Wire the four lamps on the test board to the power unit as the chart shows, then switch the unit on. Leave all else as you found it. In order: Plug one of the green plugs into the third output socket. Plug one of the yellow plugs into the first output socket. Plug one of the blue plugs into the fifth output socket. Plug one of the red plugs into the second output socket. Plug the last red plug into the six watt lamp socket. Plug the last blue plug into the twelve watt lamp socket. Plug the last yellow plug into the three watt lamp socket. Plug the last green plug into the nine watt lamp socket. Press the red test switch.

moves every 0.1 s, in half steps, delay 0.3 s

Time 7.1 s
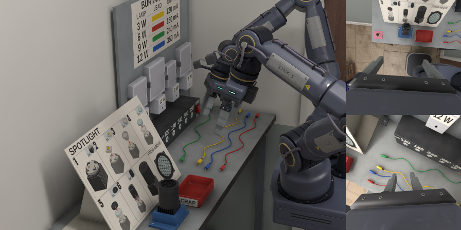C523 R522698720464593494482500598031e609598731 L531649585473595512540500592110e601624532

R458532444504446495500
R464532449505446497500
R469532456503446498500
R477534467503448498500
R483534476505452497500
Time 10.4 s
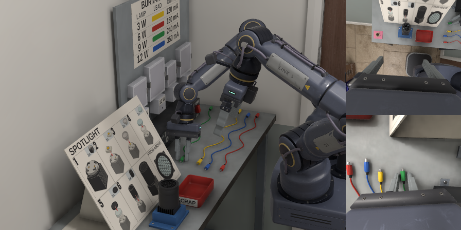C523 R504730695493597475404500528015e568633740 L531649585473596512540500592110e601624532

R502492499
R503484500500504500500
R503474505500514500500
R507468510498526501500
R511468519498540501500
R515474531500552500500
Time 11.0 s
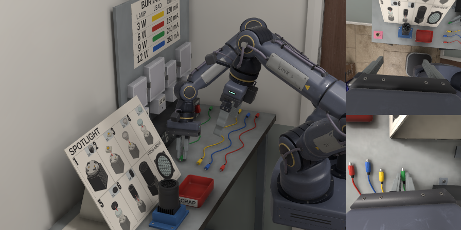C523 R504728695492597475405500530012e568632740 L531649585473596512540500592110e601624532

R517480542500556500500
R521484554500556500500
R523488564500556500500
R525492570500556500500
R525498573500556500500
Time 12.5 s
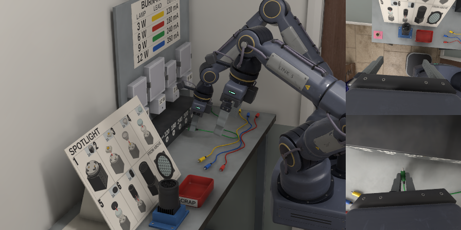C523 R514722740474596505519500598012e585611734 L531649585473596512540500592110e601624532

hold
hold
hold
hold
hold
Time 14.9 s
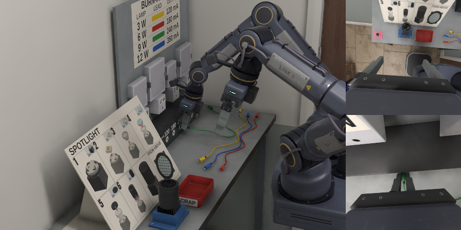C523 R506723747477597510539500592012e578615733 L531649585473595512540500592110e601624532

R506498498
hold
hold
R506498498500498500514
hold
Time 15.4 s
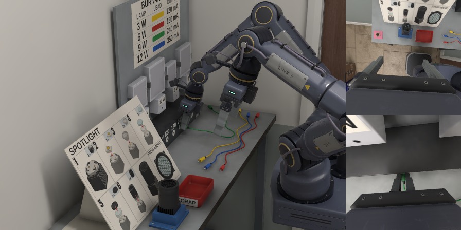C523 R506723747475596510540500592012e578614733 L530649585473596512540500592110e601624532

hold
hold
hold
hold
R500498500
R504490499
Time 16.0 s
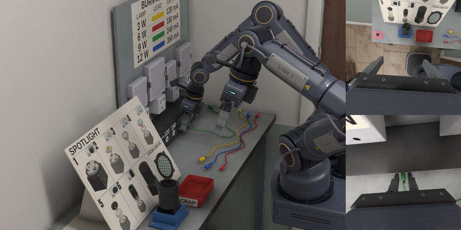C523 R506723747475596510539500592026e579614733 L531649585473596512540500592110e601624532

R509480496500496500500
R515468487500486500500
R521462478500474500500
R526462457500458500500
R528468436500446500500
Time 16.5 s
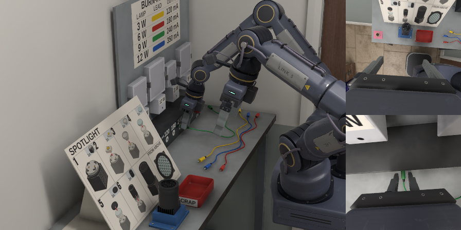C523 R507721747475596510538500593026e580613733 L531649585473596512540500592110e601624532

R528474419500444500500
R526478405499442498500e525488504
R527484393500440497500e517492503
R526492391500440500500e506496498
R524500395500440500500e493500497
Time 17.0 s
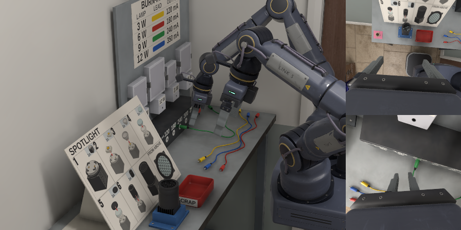C523 R514712733473596500498500600026e591607734 L531649585473596512540500592110e601624532

R521506405499442498500
R515516418499444498500
R512524438500450500500
R510524459500462500500
R507518478500476500500
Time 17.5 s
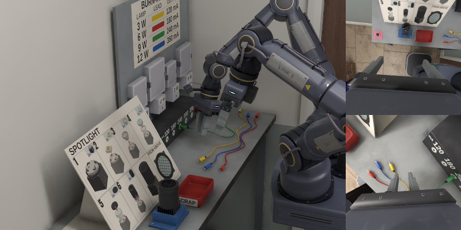C523 R520711704478597486444500583026e591606734 L531649585473596512540500592110e601623532

R503510490498488501500
R502502499498496501500
hold
hold
R500512500
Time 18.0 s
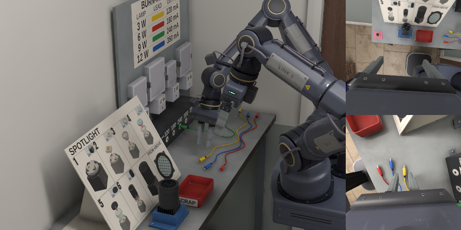C523 R522716694484597480421500562026e585611735 L531649585473596512540500592110e601624532

R500526500500502500500
R498538501500504497500
R496544501500506500500
R497544500500504500500
R500536500
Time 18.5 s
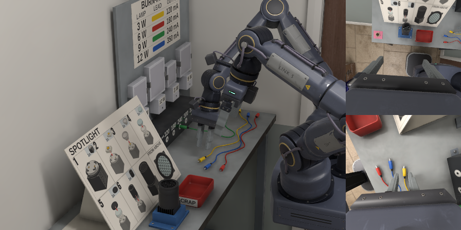C523 R522718694484597480421500562026e583612735 L531649585473596512540500592110e601624532

R501522502
R503512500
R503504500
hold
hold
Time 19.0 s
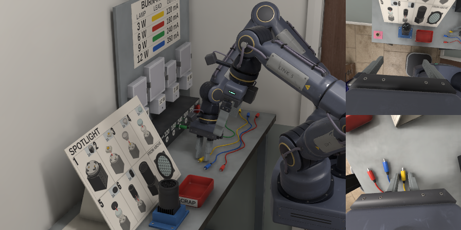C523 R521730694484597480423501564026e576617734 L530649585473596512540500592110e601624532

R501500502500500500474
hold
hold
hold
hold
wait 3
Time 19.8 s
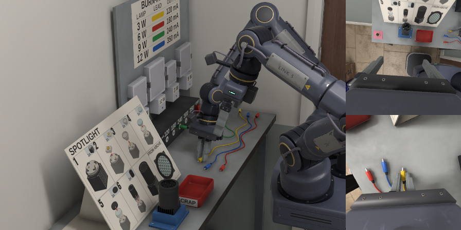C523 R520730694484597481423500564012e576617734 L531649585473596512540500592110e601624532

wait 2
R503492500500502500500
R503482500500504500500
R500470503500514500500
R497464507500528500500
R492466513500542500500
R488472521500552500500
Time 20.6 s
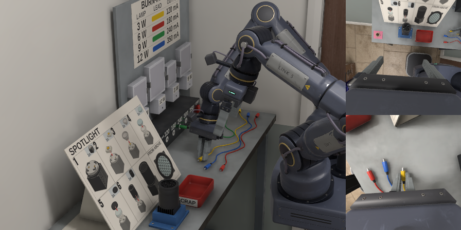C523 R521729694484597481424500565012e577616734 L530649585473596512540500592110e601624532

R482480530501556502500
R478486538501556502500
R471492542500558500500
R466498546500558500500
R465504547500558500500
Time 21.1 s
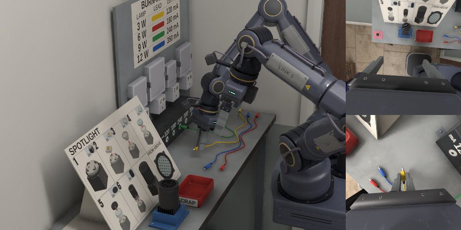C523 R518721699478597489456500590012e581608727 L531649585473596512540500592110e601623532

R461506545500558500500
R458510542502554499500
R458510537503550500500
R465508527501538502500
R478504518500524500500
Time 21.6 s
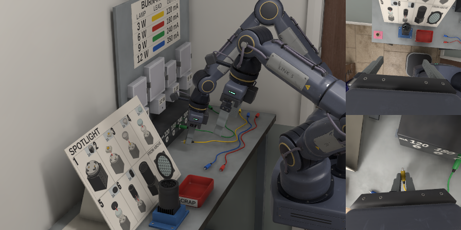C523 R508721711475597502510501599012e576608719 L531649585473596512540500592110e601624532

R491500509500512500500
R498500504
hold
hold
R503498500
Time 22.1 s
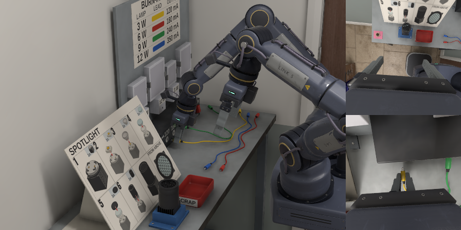C523 R500723717478597510540500592012e569612714 L530649585473596512540500592110e601624532

hold
hold
R504498502
hold
R503498500
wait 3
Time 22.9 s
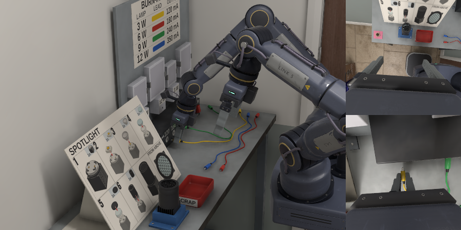C523 R500723718478597510540500592012e569612714 L530649585473596512540500592110e601624532

R497498502
R493498505498500501500
R492498506
R489498505
R487498506
R487498506
R487498506
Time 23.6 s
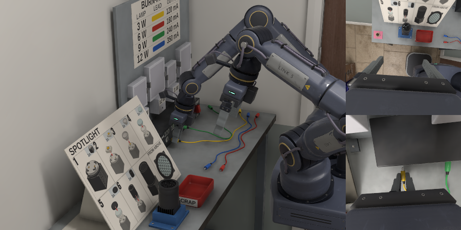C523 R498723718477597509540500592012e569613715 L530649585473596512540500592110e601624532

R486498508
R483498510
R483498510
R484498509
hold
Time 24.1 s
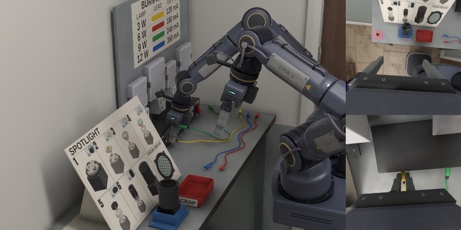C523 R495723719479597509540500592012e567615716 L531649585473595512540500592110e601624532

R500498503
R504498499
R506498498e507496503
hold
hold
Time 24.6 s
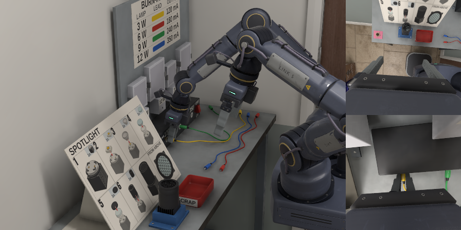C523 R494723720478597509540501592012e567616716 L531649585473596512540499592110e601624532

hold
R503498500500500500500
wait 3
R503498500
hold
hold
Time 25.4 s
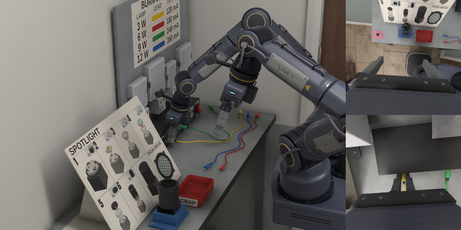C523 R494723720477597509540500592012e567615717 L531649585473596512540500592110e601624532

hold
R503498500500500500514
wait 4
R504494499
R510484497
R519474499500508500500
R525466504500520500500
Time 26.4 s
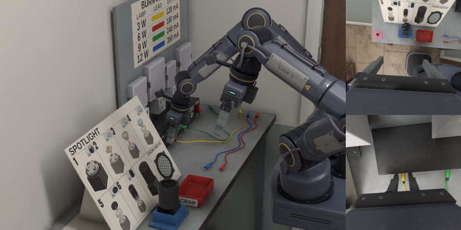C523 R494723720477597509540500592026e567615716 L531649585473596512540499592110e601624532

R540466518500532500500
R557470536500544500500
R575474554500550500500
R586478569500552500500
R593482579500548500500
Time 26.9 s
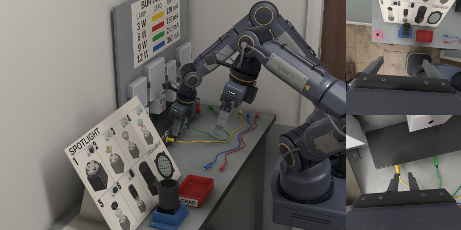C523 R501716722479597514555500583026e573609714 L531649585473596512540499592110e601624532

R592486582502544499500
R593488586502542499500
R592492585500540500500
R593494586500538500500
R590496586502538499500
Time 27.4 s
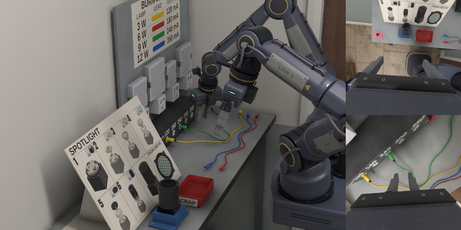C523 R525711742487597522587500550026e586600715 L531649585473596512540499592110e601624532

R590498586502540499500
R588500587500540500500
R590504588500544500500
R588508587502548499500
R579514577502548499500
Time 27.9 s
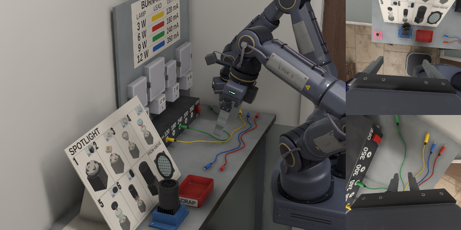C523 R549710766496597525599501515026e597597721 L531649585473596512540499592110e601624532

R565522564502548499500
R549522549500542500500
R530520528500530500500
R515512514500516500500
hold
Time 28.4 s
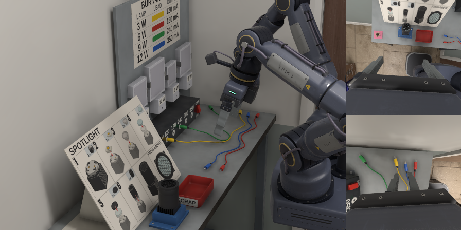C523 R570714787508597525596500471026e597600728 L531649585473596512540500592110e601624532

hold
hold
hold
hold
R499500498
hold
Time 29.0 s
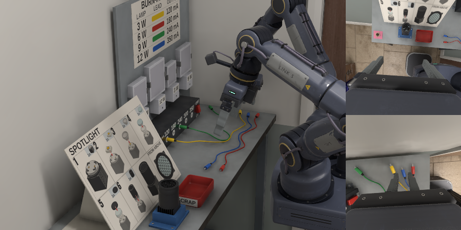C523 R572716790510597524592500461026e595602730 L531649585473596512540500592110e601624532

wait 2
R502512499500494500500
R502524499500486500500
R503538498500478500500
R503546498500474500500
R503544498500480500500
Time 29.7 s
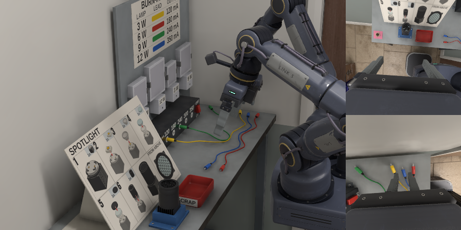C523 R572717789509597524593500463026e594603731 L531649585473596512540500592110e601624532

R502536499500488500500
R502524499
R502514499
hold
hold
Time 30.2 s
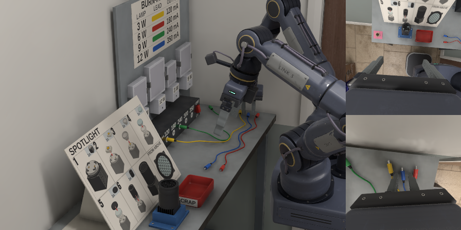C523 R572728789506597525598500480026e591607736 L531649585473596512540500592110e601624532

R500500500500500500474
hold
hold
hold
hold
hold
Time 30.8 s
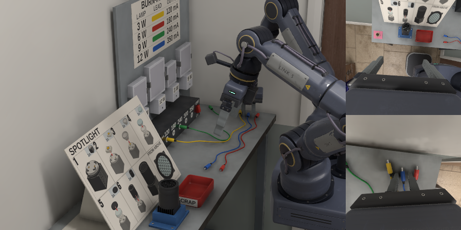C523 R572730789505597525598500480023e590609736 L531649585473596512540500592110e601624532

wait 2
R503494500
R502484499500498500500
R498474497500488500500
R494466495500476500500
R480468489500462500500
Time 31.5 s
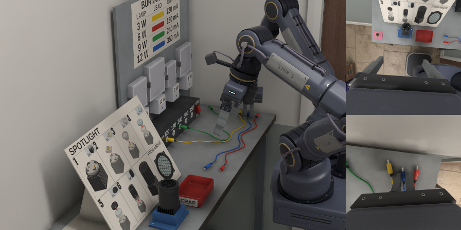C523 R572729789505597525598500480012e590608736 L531649585473596512540500592110e601624532

R468472483500452500500
R454480476500450500500
R443486472500448500500
R434490469500448500500
R427494466498448501500
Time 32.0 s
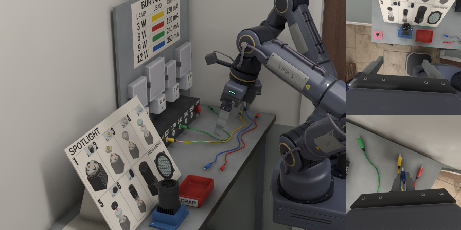C523 R568722787499597526600499508012e598603734 L531649585473596512540500592110e601624532

R421500465498448501500
R418504467498446501500
R419506472500448500500
R421506478500448500500
R426508486498450501500
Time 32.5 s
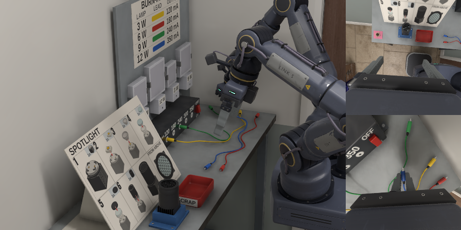C523 R546721777486597521581499559012e598604735 L531649585473596512540500592110e601624532

R437508493498456501500
R453508499500466500500
R468504500500478500500
R486500500500490500500
R496498501
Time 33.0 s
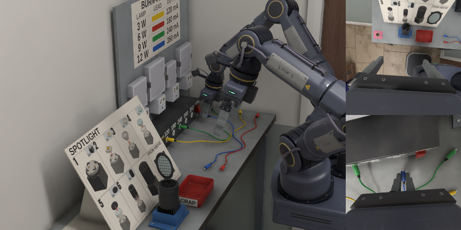C523 R526723772479597511546500589012e592612742 L531649585473596512540500592110e601624532

R502498499501500502500
hold
hold
R497498502
R493498505
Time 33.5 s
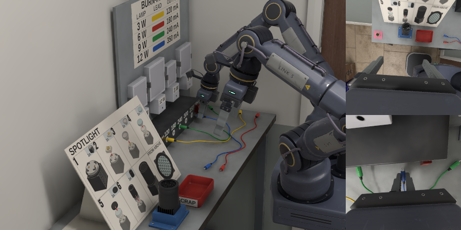C523 R523723773478597510540499592012e590615744 L531649585473596512540500592110e601624532

R491498504497498500500
R491498504
R490498507500500500500
R487498506
R487498506
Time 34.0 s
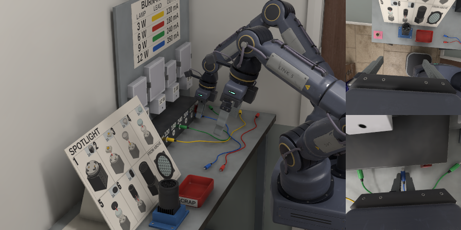C523 R521723774478597509539500592012e590616745 L531649585473596512540500592110e601624532

R486498508
R483498510
R481498508
hold
hold
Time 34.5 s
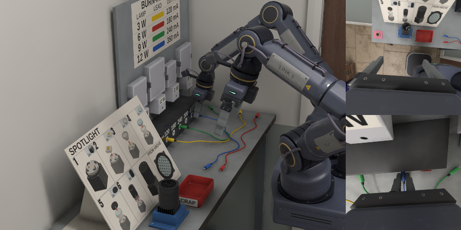C523 R519723774479597509539500592012e588618745 L531649585473595512540500592110e601624532

R498498501
R504498499e512496504
R506498498
hold
hold
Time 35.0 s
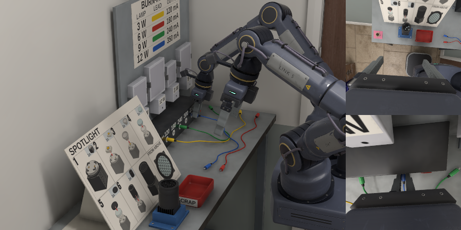C523 R518723775479597509539500592012e587618745 L531649585473596512540500592110e601624532

R506498498500500500514
hold
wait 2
R502498499
hold
R502496499
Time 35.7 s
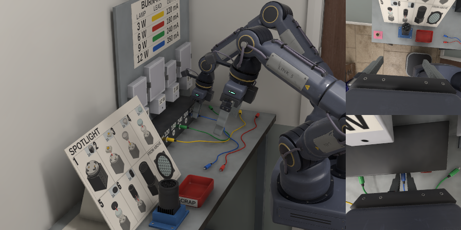C523 R518723775478597510539500592024e588618746 L531649585473596512540500592110e601624532

R506486498
R512476496500506500500
R521468495500516500500
R532466500500530500500
R543468502501542502500
